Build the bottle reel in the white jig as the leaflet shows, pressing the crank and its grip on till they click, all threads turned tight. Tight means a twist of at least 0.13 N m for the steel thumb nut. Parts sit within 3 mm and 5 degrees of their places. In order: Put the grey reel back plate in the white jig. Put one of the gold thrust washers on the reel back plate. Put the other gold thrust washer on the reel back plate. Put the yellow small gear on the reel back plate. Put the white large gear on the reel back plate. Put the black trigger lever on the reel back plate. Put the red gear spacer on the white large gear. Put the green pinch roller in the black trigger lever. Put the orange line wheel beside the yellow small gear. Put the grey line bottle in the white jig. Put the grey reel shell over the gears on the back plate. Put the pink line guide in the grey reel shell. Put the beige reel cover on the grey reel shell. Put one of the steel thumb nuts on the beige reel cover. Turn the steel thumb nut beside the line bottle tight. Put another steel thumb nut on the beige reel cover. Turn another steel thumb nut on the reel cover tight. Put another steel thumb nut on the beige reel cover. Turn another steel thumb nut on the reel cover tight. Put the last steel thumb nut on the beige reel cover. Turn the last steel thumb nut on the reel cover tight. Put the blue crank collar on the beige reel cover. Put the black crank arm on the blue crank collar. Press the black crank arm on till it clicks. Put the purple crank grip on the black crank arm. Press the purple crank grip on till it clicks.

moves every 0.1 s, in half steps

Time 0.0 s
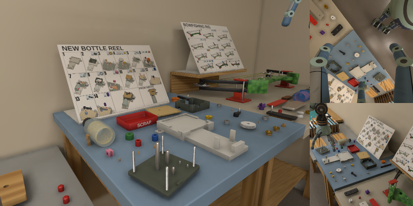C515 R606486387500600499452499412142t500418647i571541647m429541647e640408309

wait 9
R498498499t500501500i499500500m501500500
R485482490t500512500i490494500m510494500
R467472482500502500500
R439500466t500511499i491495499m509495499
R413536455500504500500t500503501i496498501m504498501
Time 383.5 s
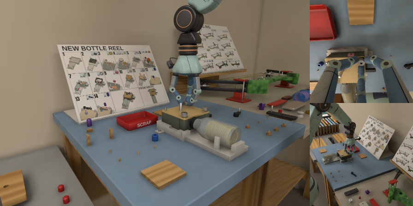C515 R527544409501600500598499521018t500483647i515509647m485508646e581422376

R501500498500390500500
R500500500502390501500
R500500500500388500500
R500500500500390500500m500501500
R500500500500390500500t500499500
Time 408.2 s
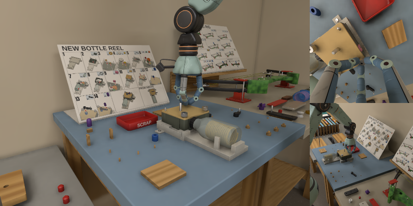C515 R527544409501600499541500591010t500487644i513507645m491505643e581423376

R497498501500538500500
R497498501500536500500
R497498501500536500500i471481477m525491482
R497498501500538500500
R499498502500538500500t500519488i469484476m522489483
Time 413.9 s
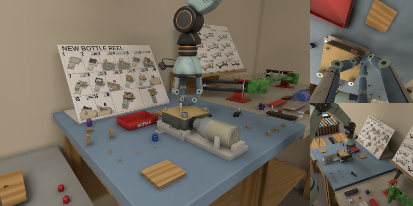C515 R527545409501600500586499551010t500489645i514501645m492511646e581423376

R502500501500520500500t501524485i462496474m524472475
R502500501500508500500t501524485m523471475
Rt501524485i461498474m523470475
Rt501524484m523469474
Rt501519489i468497480m521476480
R502498501500498500500t500507497i490498496m507492496
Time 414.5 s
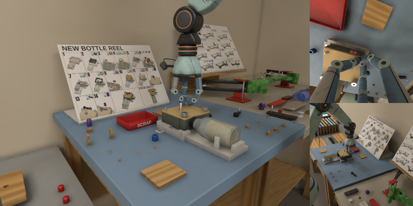C515 R527545409501600500590499544010t500489645i514501645m492511646e581423376

R502498501500496500500t500499500i501500500m499500500
R502500501500496500500t500497500i503502500m497501500
Rt500496499i504503499m496502499
Rt500488500i508509500m488503500
Rt500487500i507511501m488502501
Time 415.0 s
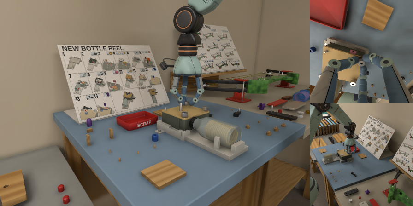C515 R527545409501600500589499546021t500482645i519503645m487513645e581423376

Rt500492501i504509501m491500501
Ri501505501
Rt500504500i496500500m503496500
Rt500504500m503497500
R500500500500494500500t500504500i496498500
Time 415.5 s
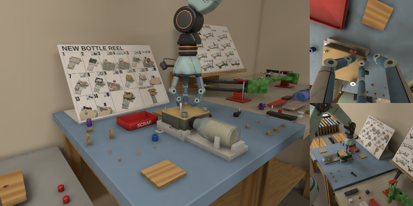C515 R527544409501600500589499546030t500477646i520511646m480512647e581423376

R498500499500468500500t500504500i496498500m504497500
R499500497500442500500t500504500i496498500
R501500498500432500500t500503499i496498498m504498498
R500498500500430500500t500511495i486492492m514492492
R500498500500428500500t500519490i476486484m524486484
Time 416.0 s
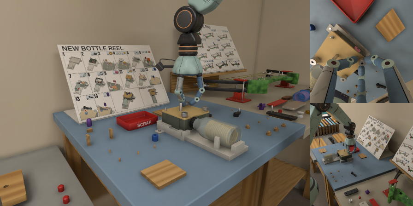C515 R527544409501600500556500583016t500483645i514508645m487508644e581422375

R501500498500432500500t500521488i473485481m526485481
R501500498500458500500t500517491i475486483m524488484
R500498500t500511495i483488489m519494490
R500498500t500507497i488489493m516499493
Rt500506497i490489493m515500494
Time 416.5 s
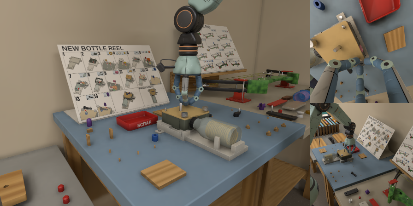C515 R527544409500600500526500597011t500487644i511509644m487503644e581422375

Rm516499493
R500500500t500514492i481484485m523494486
Rt500517490i477482481m527492482
Rt500519488i474481478m530491479
hold
Ri474480477
R500500500500502500500m530492479
R500500500500514500500
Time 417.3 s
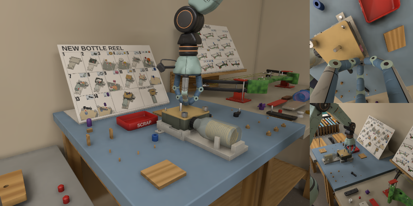C515 R527544409500600500527500596010t500487643i512508644m489504644e581422375

R500500500500528500500
R500500500500534500500
R500500500499536502500
R498500499499538502500
R497500501498536499500i471484478m527491480
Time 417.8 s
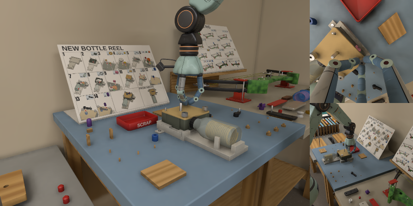C515 R527544409500600500556500583010t500487643i515505645m491507643e582422375

R497500501498536499500
R497500501500536500500t500518489i469486477m525488481
R499500502500536500500
R499498502500534500500i467488476m523485481
R499498502500522500500
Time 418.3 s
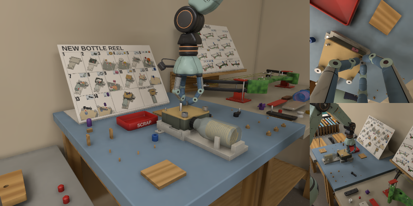C515 R527544409500600499580500559011t500488643i516502644m494510643e581422376

Ri466491477m522483481
hold
Ri466493477m522482480
hold
Rt501518489i466494477m522481480
hold
R502498501i466494477m522480480
hold
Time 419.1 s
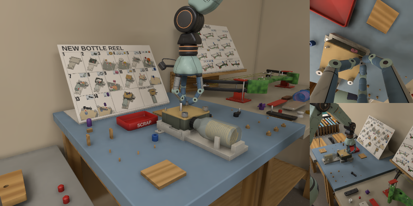C515 R527544409500600499582500557010t500488643i515503644m492510644e581422376

Rt501518489i465495476m522479479
hold
hold
R500498500500516500500t501518490i465496477m522478479
R500498500500530500500t501518489
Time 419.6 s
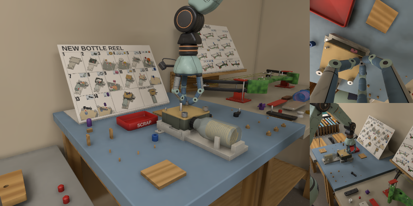C515 R527544409500600499585500553010t500488643i514503644m491509644e581422376

R500500500500524500500t501518489i465497476m522477478
Rt501518489i465498477
Rt501518490i465499477m522476478
Rt501517490m522475478
R501498498500504500500t501517490
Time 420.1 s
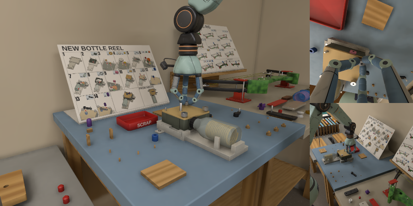C515 R527544409500600499589500545010t500488644i513503644m491510644e581423376

R501498498500518500500t501517490i464500477m521474478
R501500498500530500500t502517490
R501500498500522500500t502517489i464501476
Rt502517489m521473477
Rt502517490
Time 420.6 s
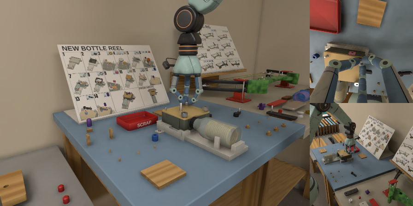C515 R527544409500600499595500531010t500488643i513503644m490510644e581422376

Rt502517490i464502476
R501500498500504500500t502517490m521473477
R501500498500518500500t502517490i464502476
R501500498500532500500t502517490m521472476
R499500502502524501500t502520488i493480491m521485482
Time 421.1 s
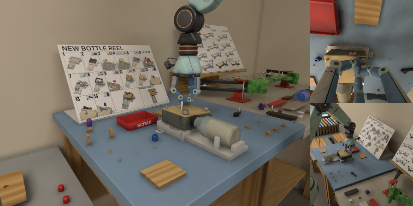C515 R527544408500600499598500519011t500489643i485512629m492494639e581422375

R502500504500508500500i503481500m524497486
Rt500492504i524494517m498513508
Ri518497513m499512507
R502500501m500512506
Rt500496500i527508509m491513504
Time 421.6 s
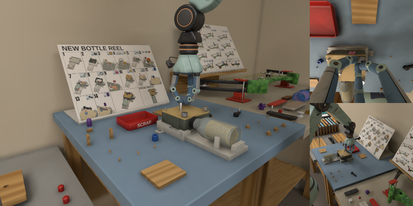C515 R527543408500600499599500516008t500482647i496505639m487498646e582422375

R500506504500496500500t500493499i535512508m490513501
R499506506500494500500i540513508m491509499
Rt500494501i539515508m495507500
Rt500497501i535513507
Ri515506504
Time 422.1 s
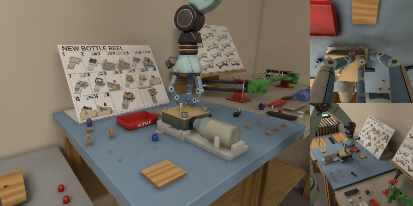C515 R527544409500600499598500518043t500475647i535517647m478512647e582422376

Ri491497500
Ri484494499
Ri486495499
hold
R500490500
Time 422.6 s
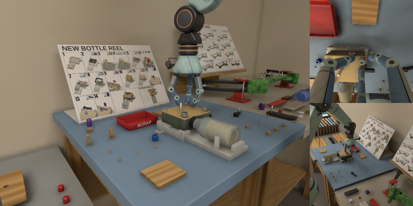C515 R527544409500600499598500518036t500474647i524513647m478513647e581422376

R500478500
R500474500
R500474500i499500500
R500482500
hold
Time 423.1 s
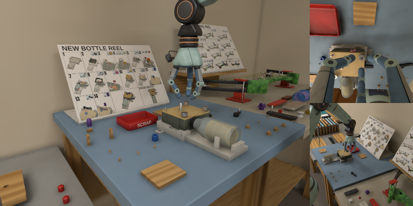C515 R527538409500600499598500518035t500474647i522513647m478513647e584420374

hold
R500500500
hold
hold
hold
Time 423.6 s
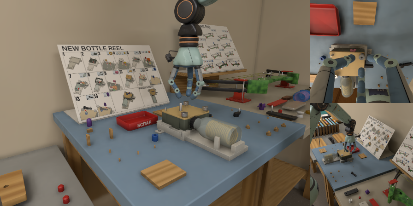C515 R527538409500600499598500518035t500474647i522513647m478513647e584420374

hold
hold
hold
hold
hold
